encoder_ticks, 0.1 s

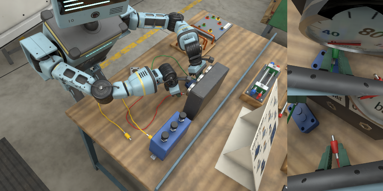R joints 114 -11 -74 58 71 -73 17, 591 191 44, 23 40 -89, 77 -63 -9, 17. L joints 112 57 -74 100 63 -75 47, 637 342 57, 53 2 -85, 6 -100 1, 16. Torso joints 337. Base. Camera 899 -490 928, -38 48 -79, 72 69 6
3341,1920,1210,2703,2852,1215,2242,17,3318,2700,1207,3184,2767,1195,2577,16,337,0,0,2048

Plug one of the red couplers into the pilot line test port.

3347,1926,1214,2731,2815,1188,2418,0,3318,2699,1207,3183,2771,1194,2575,0,337,0,0,2048
